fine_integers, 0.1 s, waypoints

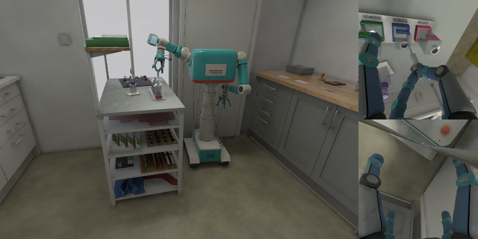R 130 -214 580, -1 0 -100, 98 -21 -1, 126, tips 0 -73 123, 72 0 123, 0 72 123, -72 0 123. L -317 530 1060, -34 18 -92, -50 -87 1, 1, tips 0 8 122, 75 0 122, 0 -7 122, -85 0 118. Base. Camera -1876 575 1356, 90 -13 -42, -13 -99 2
13044,-21436,57952,-24407,-19732,113,12610,0,-7256,12322,7239,0,12328,0,7239,12327,-7239,0,12327,-31694,53049,105973,-28933,7792,5876,146,0,774,12228,7502,0,12186,0,-711,12205,-8467,0,11777,0,0,0

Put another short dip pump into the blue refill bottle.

13110,-21412,57952,-24304,-19755,-28,12610,0,-7253,12323,7235,0,12329,0,7235,12329,-7235,0,12329,-31501,54294,105749,-28983,7832,5859,0,0,299,11970,7510,0,12180,0,-4,11818,-8490,0,11764,16,3,-6
